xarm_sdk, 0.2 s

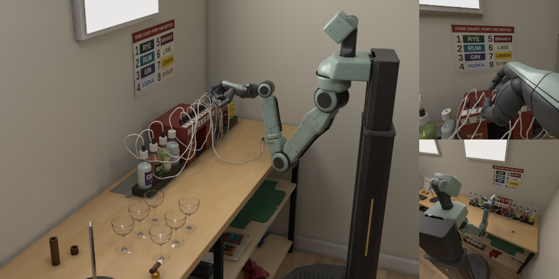R 621 -158 311, 73 31 -61, 64 -63 45, 12, tips 23 34 129, 24 78 130, 8 52 89, -13 48 80. Base. Camera 155 2368 1125, 17 -91 -37, -98 -19 0
arm.set_servo_cartesian([621.2, -158.0, 311.4, 143.6, -40.8, 71.3])
arm.set_gripper_position(87)
arm.move_thumb(22.5, 34.3, 128.7)
arm.move_index(23.6, 78.2, 130.4)
arm.move_middle(8.2, 52.3, 89.3)
arm.move_ring(-13.4, 48.2, 79.9)
base.move(0.0, 0.0, 0.0)

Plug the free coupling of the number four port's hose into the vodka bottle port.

arm.set_servo_cartesian([592.1, -199.6, 297.7, 146.6, -33.8, 72.4])
arm.set_gripper_position(86)
arm.move_thumb(22.5, 34.5, 128.1)
arm.move_index(23.6, 78.2, 130.3)
arm.move_middle(8.2, 52.3, 89.2)
arm.move_ring(-13.4, 48.2, 80.0)
base.move(0.1, 0.0, 0.0)
